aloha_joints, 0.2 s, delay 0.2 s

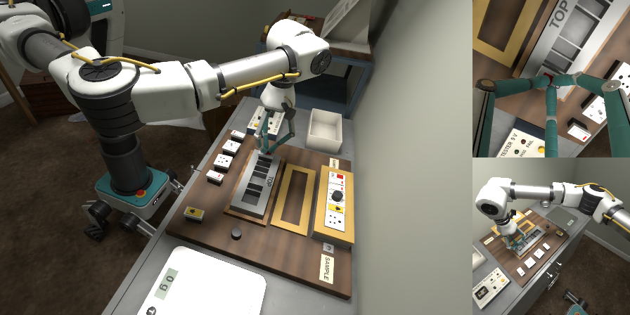R joints 92 22 -80 71 -97 97 45, 631 -33 97, -1 0 -100, -100 -5 1, 5, tips 0 -9 199, 8 4 199, -8 5 198. Torso joints 270. Camera 721 -573 560, -23 69 -69, 93 37 6
[1.602, 0.386, -1.398, 1.245, -1.686, 1.691, 0.793, 0.03, 0.000, -0.009, 0.199, 0.008, 0.004, 0.199, -0.008, 0.005, 0.198, 0.270]

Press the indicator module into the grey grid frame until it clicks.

[1.580, 0.388, -1.407, 1.246, -1.700, 1.669, 0.790, 0.00, 0.000, -0.006, 0.198, 0.004, 0.002, 0.197, -0.005, 0.002, 0.197, 0.270]
